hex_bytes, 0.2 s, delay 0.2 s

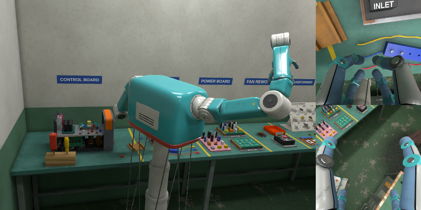R 622 218 1250, 45 74 50, 33 38 -86, 126, tips 0 -73 123, 72 0 123, 0 72 123, -72 0 123. L 54 876 1867, 1 100 1, 59 -1 81, 24, tips 0 18 123, 19 0 123, 0 -19 123, -19 0 124. Base. Camera 1011, 3 32 95, 100 -8 0

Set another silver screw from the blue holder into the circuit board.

80080080080080080000080080080080080080080080080080080080067E90593C800800800CF3800800800800800800800800800800800800800800800
